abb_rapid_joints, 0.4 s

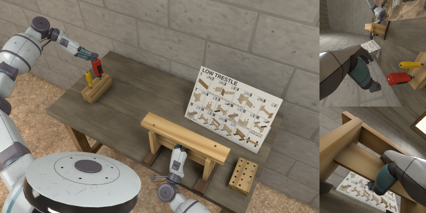R joints 56 34 -72 117 99 71 -83, 660 1 100, 98 5 -20, 20 0 98, 22, tips 21 30 150, 30 79 150, 7 65 150. L joints 121 75 -82 62 140 -82 -131, 763 644 311, 67 -19 -72, 24 97 -4, 90, tips 21 -3 153, 29 -113 155, 6 -113 155. Torso joints 408. Base. Camera 7 -301 1222, 53 36 -77, 52 -85 -4
T_ROB_R: MoveAbsJ [55.9,33.8,-71.7,117.3,99.1,71.3,-83.1], vmax, fine, tool0;
T_ROB_R: g_MoveTo 22.1;
T_ROB_R: Set_thumb [21.5,29.5,149.5];
T_ROB_R: Set_index [29.6,79.4,150.5];
T_ROB_R: Set_middle [7.0,64.7,150.3];
T_ROB_L: MoveAbsJ [120.6,74.6,-81.5,62.0,140.2,-82.4,-130.8], vmax, fine, tool0;
T_ROB_L: g_MoveTo 90.2;
T_ROB_L: Set_thumb [21.2,-2.5,153.1];
T_ROB_L: Set_index [29.5,-113.1,154.7];
T_ROB_L: Set_middle [5.5,-113.3,154.7];
Set_torso [408.3];
Set_base [0.0,0.0,0.0];

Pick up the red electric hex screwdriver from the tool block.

T_ROB_R: MoveAbsJ [55.9,33.9,-71.6,117.6,99.7,71.0,-83.7], vmax, fine, tool0;
T_ROB_R: g_MoveTo 7.1;
T_ROB_R: Set_thumb [23.7,69.9,136.0];
T_ROB_R: Set_index [29.5,64.8,147.0];
T_ROB_R: Set_middle [6.3,55.1,146.8];
T_ROB_L: MoveAbsJ [123.5,75.5,-84.8,60.6,140.2,-83.6,-134.2], vmax, fine, tool0;
T_ROB_L: g_MoveTo 89.8;
T_ROB_L: Set_thumb [21.9,-2.2,153.4];
T_ROB_L: Set_index [29.5,-112.9,154.7];
T_ROB_L: Set_middle [6.3,-113.7,154.7];
Set_torso [407.4];
